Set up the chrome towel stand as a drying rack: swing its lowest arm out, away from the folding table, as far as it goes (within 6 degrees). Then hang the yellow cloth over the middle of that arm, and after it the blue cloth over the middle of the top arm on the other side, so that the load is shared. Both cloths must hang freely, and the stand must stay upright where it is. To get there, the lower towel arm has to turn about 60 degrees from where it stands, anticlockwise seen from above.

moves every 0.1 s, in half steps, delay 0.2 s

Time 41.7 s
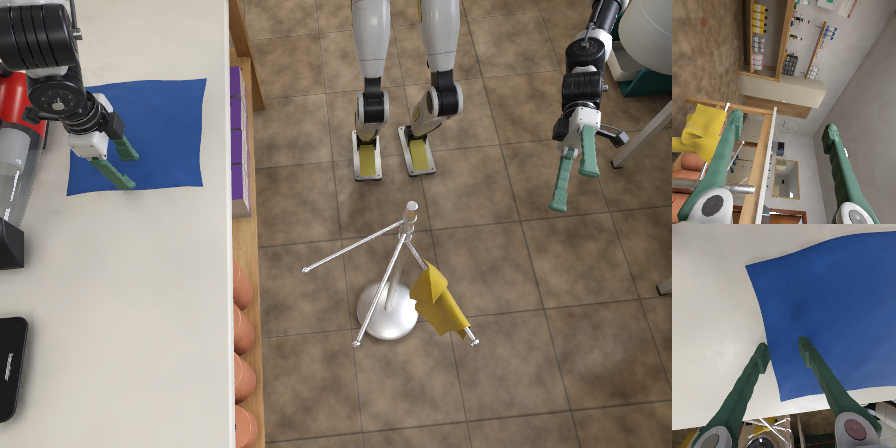C566 R397709372500600501495499600046e391614441 L607717360472496404504400502124e662717504

R500514500
R500508500
hold
hold
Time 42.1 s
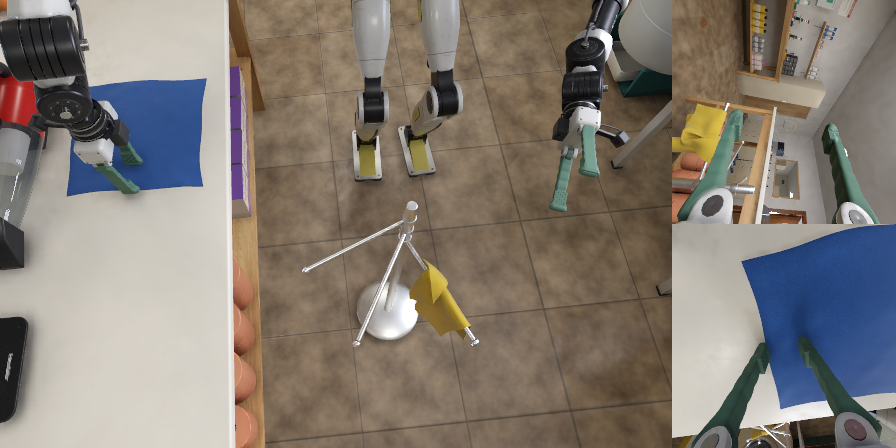C566 R397711372500600500495500600046e390615440 L607717361472496404504400503124e662717504

R500508500500500500490
R499508498500500500490
R499510498502500499490
R501510497502500499490
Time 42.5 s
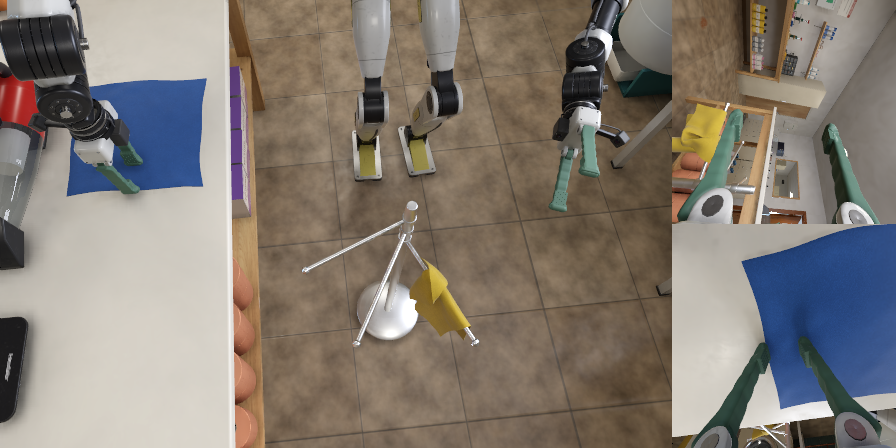C566 R397711372500600500495500600043e390615440 L607717361472496404504400503124e662717504

R499510498500500500490
R499512498500500500490
R499512498500500500490
R499512498501500502490
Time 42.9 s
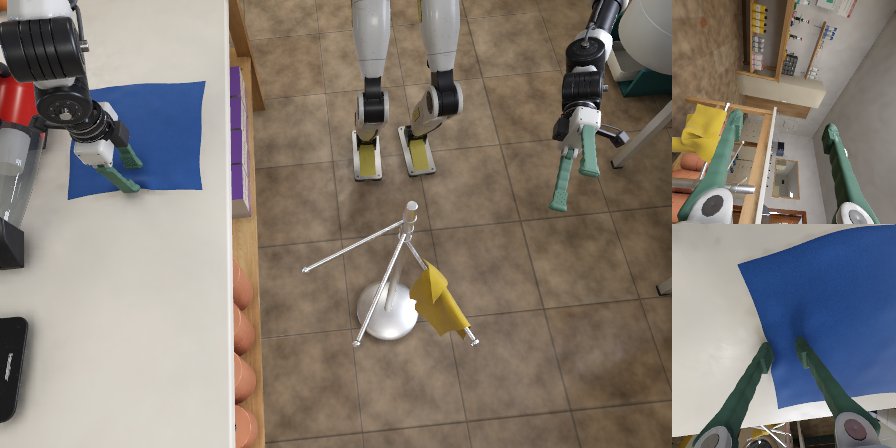C566 R398711371500600500495500600029e391615440 L607717361472496404505400503124e662717504

R497512499500500500490
R497512499500500500490
R497512499500500500492
R499510498500500500495
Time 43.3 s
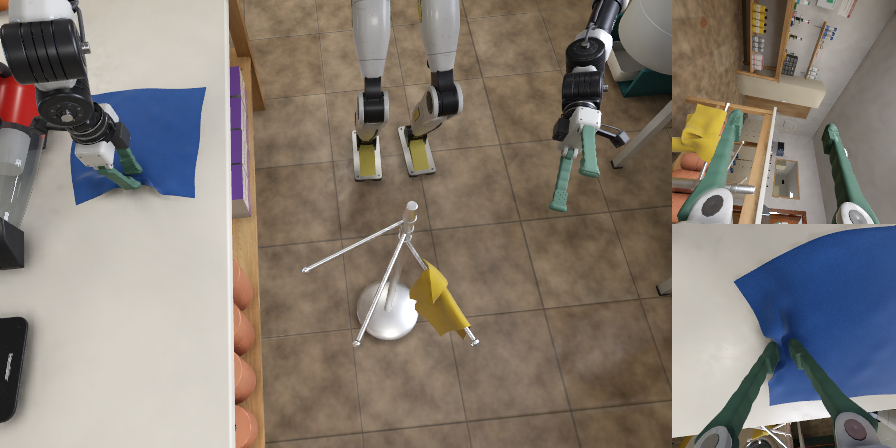C566 R398712371500600500495500600011e391615439 L607717361472496404505400502124e662717504

R499504498
R497498499
R501484497
R505466492494500499500
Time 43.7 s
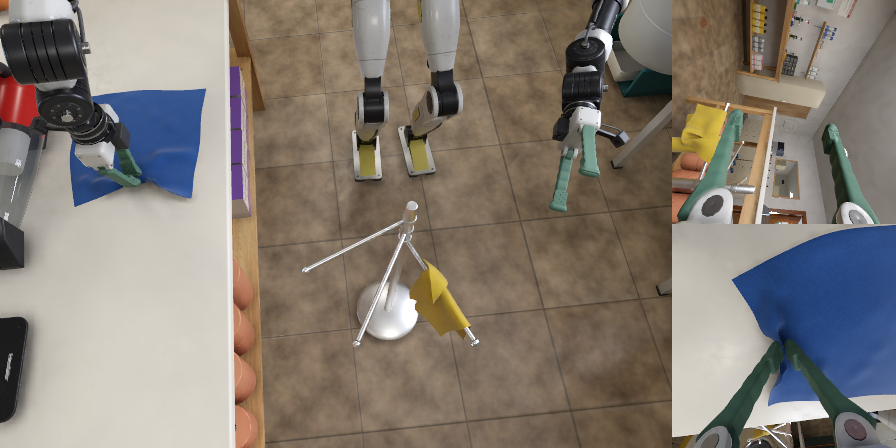C566 R398711370500600500495500600004e391615439 L607717360472496404504400502124e662717504

R511444484487498498495
R519428477480498498500
R527418467473496498500
R531412460468496498500
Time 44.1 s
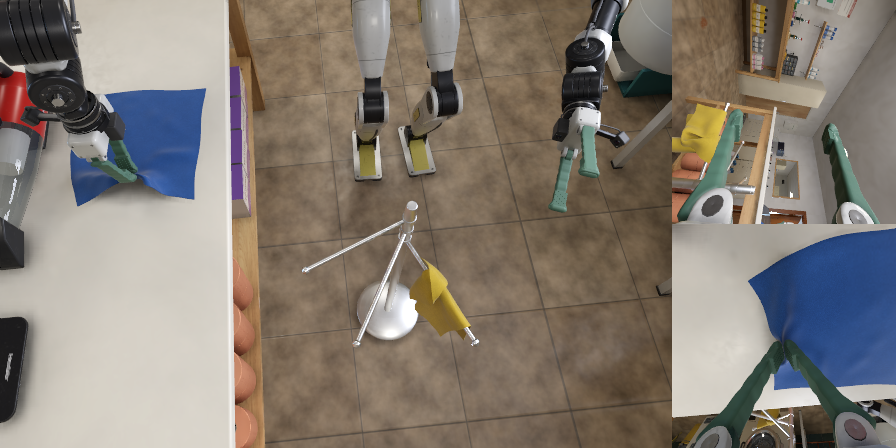C566 R400700367501600491494510599002e389613444 L607717360472496404504400502124e662717504

R531410455466494498500
R533408454466494498500e486510530
R535408453467494497500
R536410452471494494500
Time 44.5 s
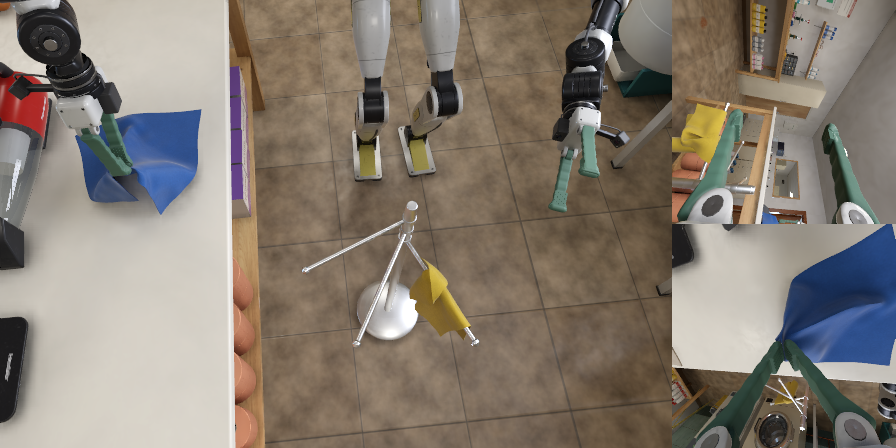C566 R407680358503594466490534593001e385613452 L607717360472496404504400502124e662717504

R537412449474494495500
R537416449476494496500
R535422453479494496500
R528436462482496497500e506496487
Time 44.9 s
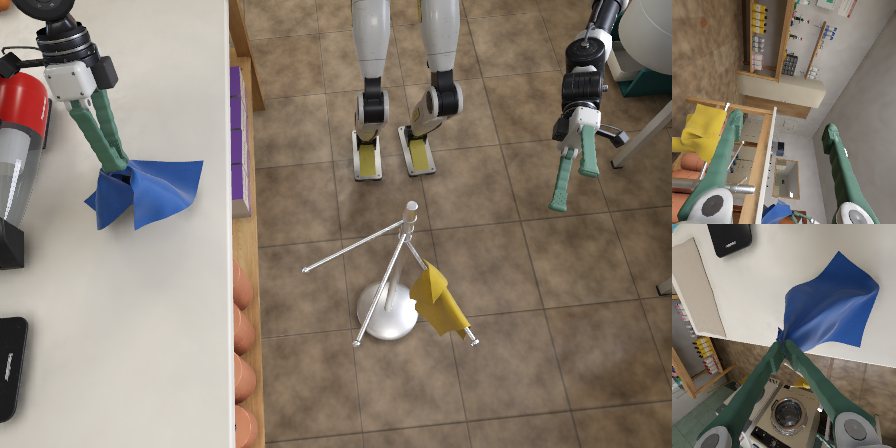C566 R415660347508585448487553584001e385611452 L607717360472496404504400502124e662717504

R521454473487498498500e504502488
R511474484492498498500e501504494
R505488492e501504497
R501496497
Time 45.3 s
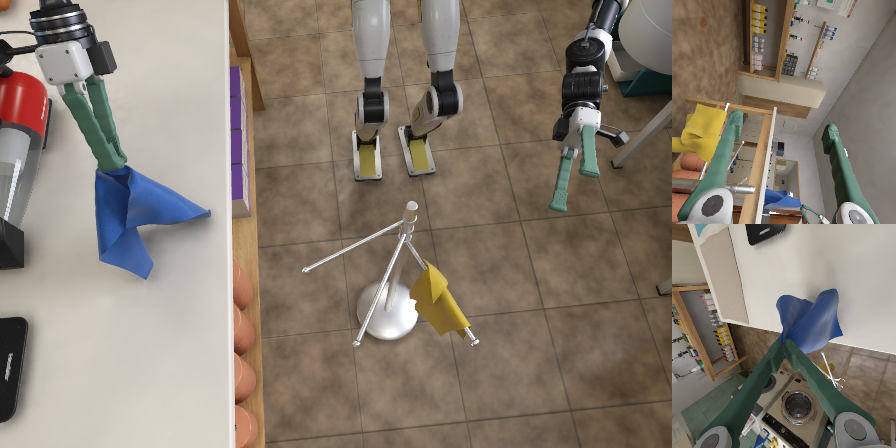C566 R420649341511579440486561578001e387611450 L607717360472496404504400502124e662717504

hold
R500500500498500501500
hold
hold
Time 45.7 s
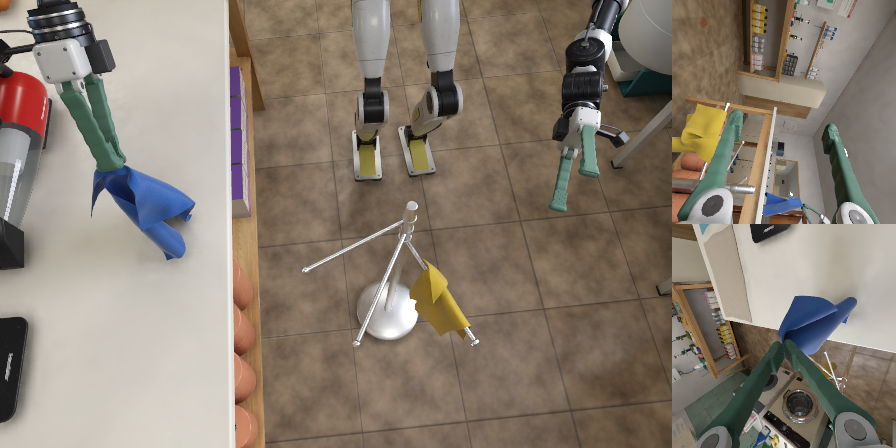C566 R420649340511579440486561578001e387611450 L607717360472496404504400502124e662717504

hold
hold
hold
hold
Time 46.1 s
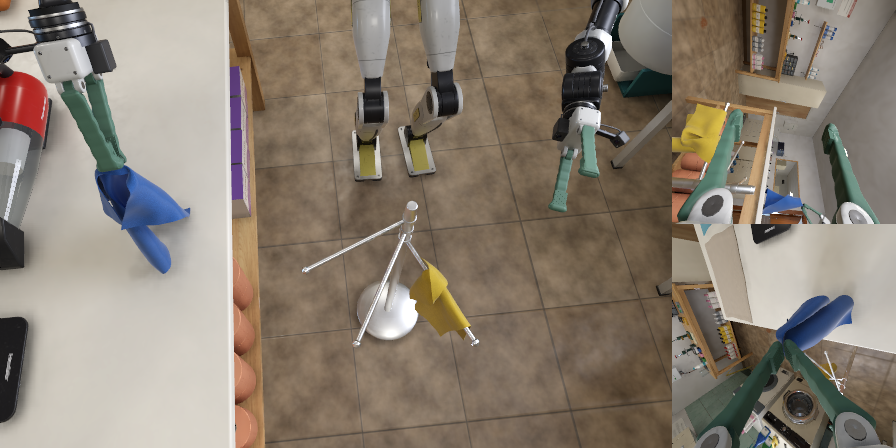C566 R420649340511579439486562578001e387611450 L607717360472496404504400502124e662717504

hold
R512502497
R527502495500498500500
R548504490500496500500
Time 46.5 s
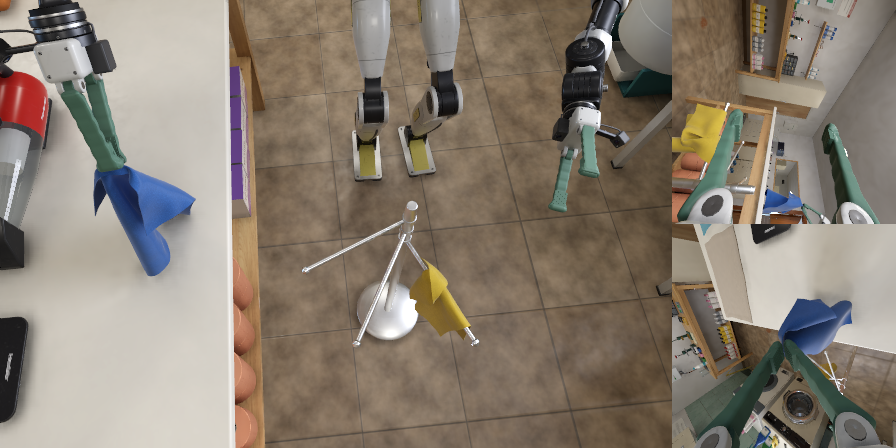C566 R421649340511579439486562578001e387611449 L607717360472496404504400502124e662717504

R568506484500496500500
R586508480500494500500
R599510477500494500500e531474455
R605510476500494500500
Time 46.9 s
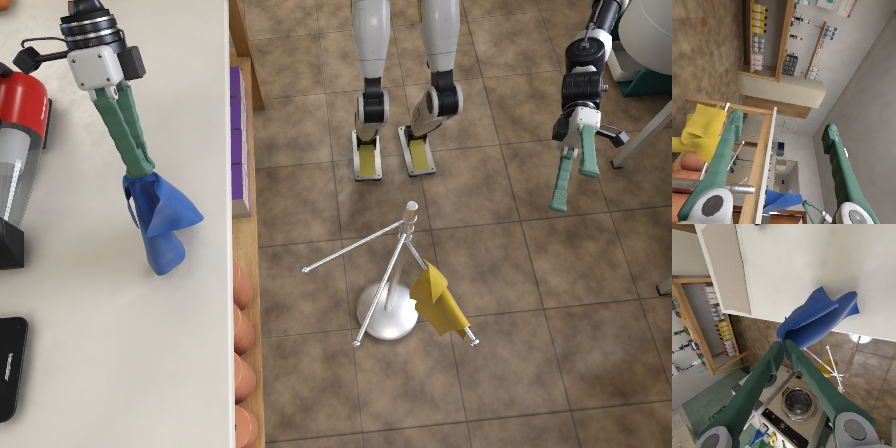C566 R435650337513579440484561577001e391609443 L607717360472496404504400502124e662717504

R606508477500492500500
R604510478500492500500
R601514478500492500500
R601522478502492499500e549484449
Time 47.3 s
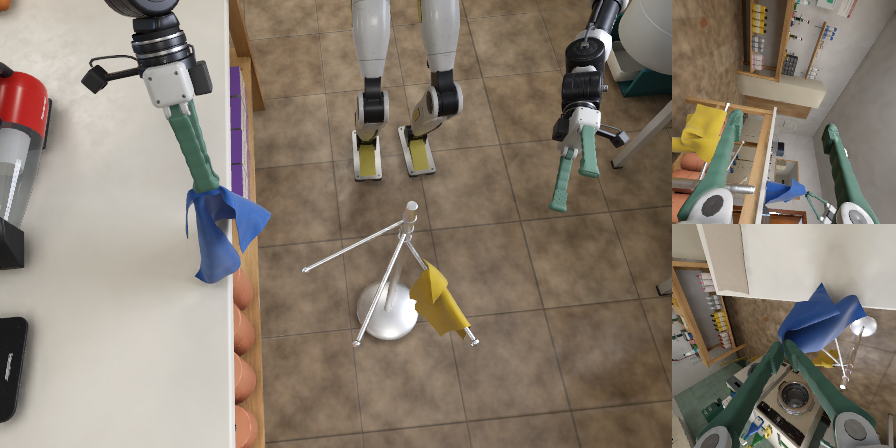C566 R459653332515579441479561576001e400604431 L607717360472496404504400502124e662717504

R598528480502490499500
R593540483506488501500
R589552485507486503500
R588558486507486503500
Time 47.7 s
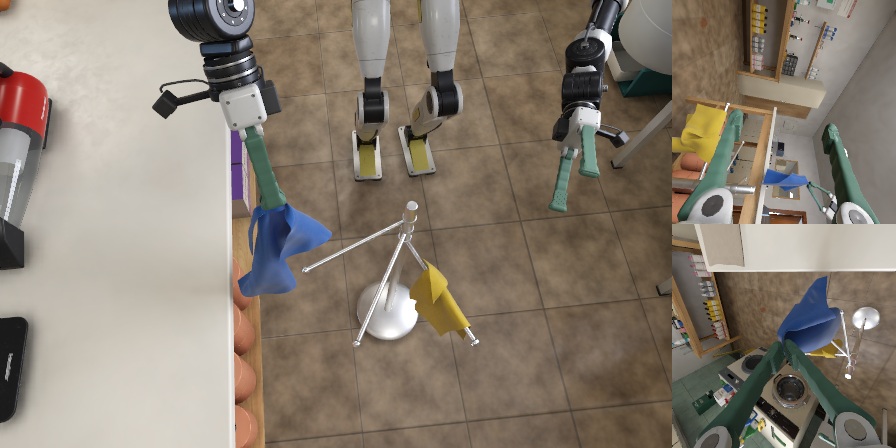C566 R481659328519581444473559576001e412601419 L607717360472496404504400502124e662717504

R584560488508486502500e558510453
R575564496508488502500e553510460
R563568503507490503500
R546578514507494503500
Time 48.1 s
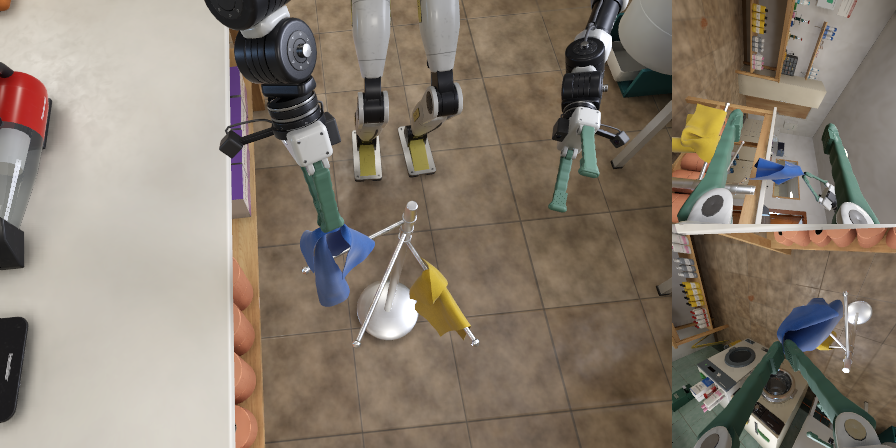C566 R499673326522585452464553577001e425604408 L607717360472496404504400502124e662717504

R533582520507496503500
R525586525508498502500
R519586528507500503500
R515584533507500503500e513530487
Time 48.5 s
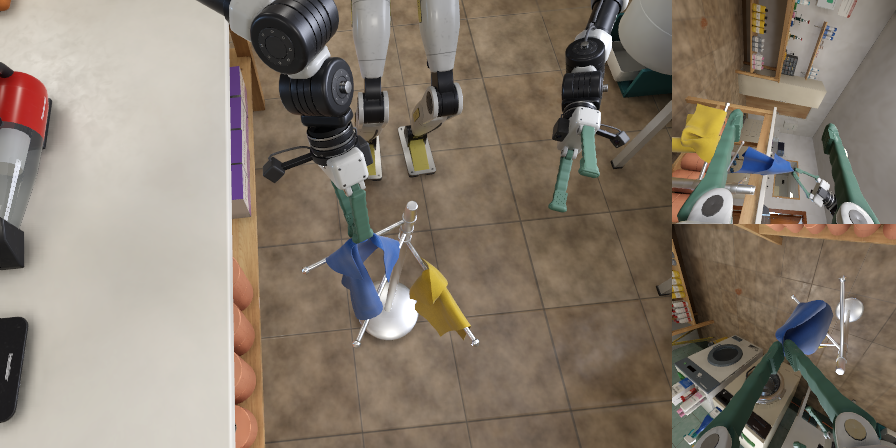C566 R507691330522588458461548579001e431612403 L607717360472497404504400502124e662717504

R509576537507500503500
R501558544506498501500
R492544552504498502500
R482528558
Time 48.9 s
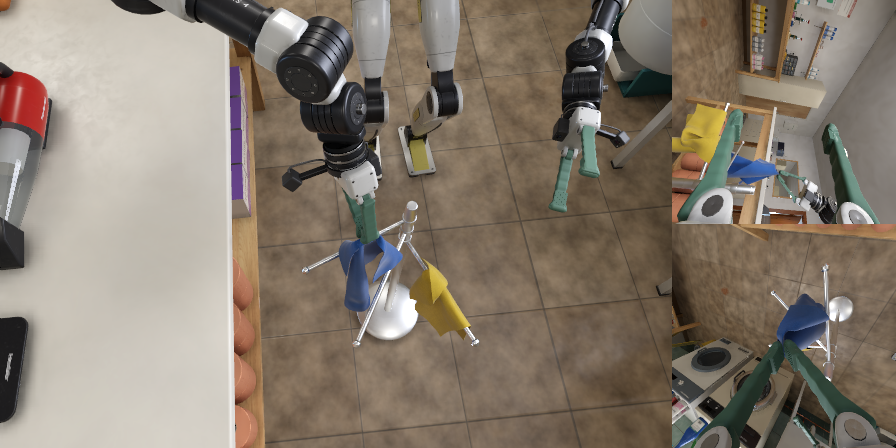C566 R510707338520590462459543581001e432618401 L607717360472496404504400502124e662717504

R475522562
R472524562
R471530560e464514522
R472536554e466516521
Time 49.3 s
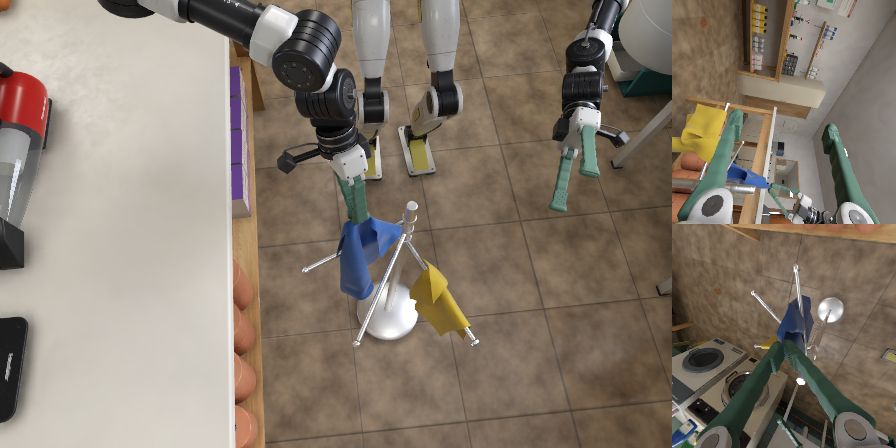C566 R504713351519590462459543581001e424622405 L607717360472496404504400502124e662717504

R476544550e471524518
R480554543e473528514
R481556535
R486562527
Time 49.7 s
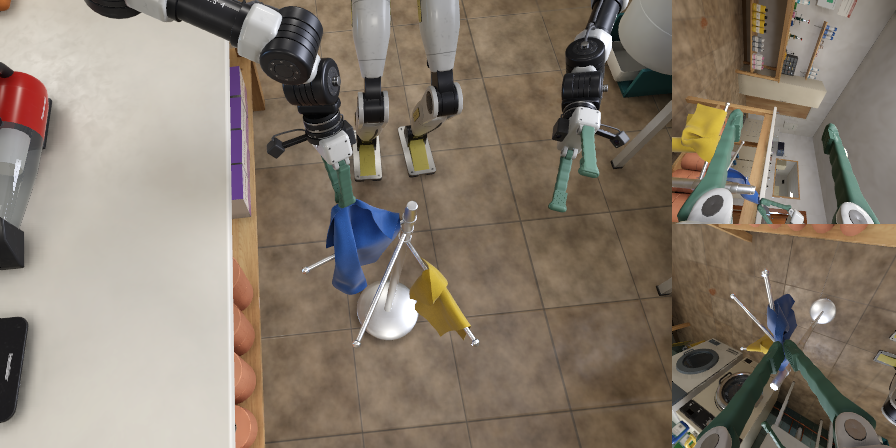C566 R498725363519591462459542581001e417627409 L607717360472496404504400502124e662717504

R491568520
R496570509
R498568501e506538499
R501562494e510532496
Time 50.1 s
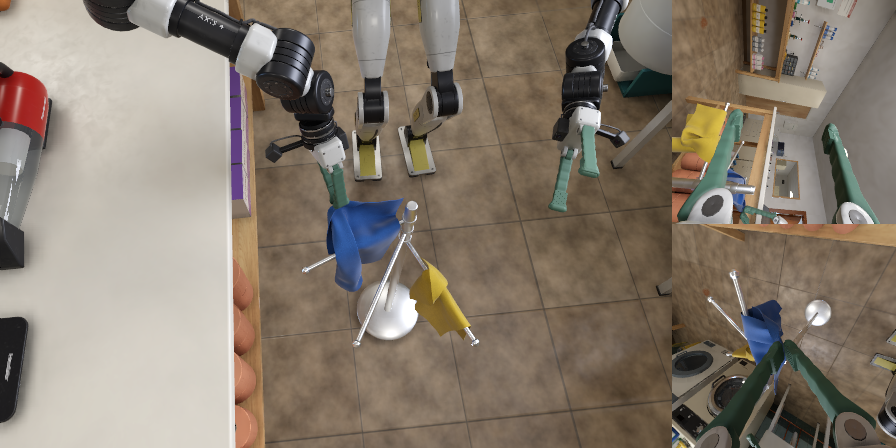C566 R497738367519591463459542581001e416636410 L607717360472497404504400502124e662717504

R504552491
R505536492
R504522495
hold
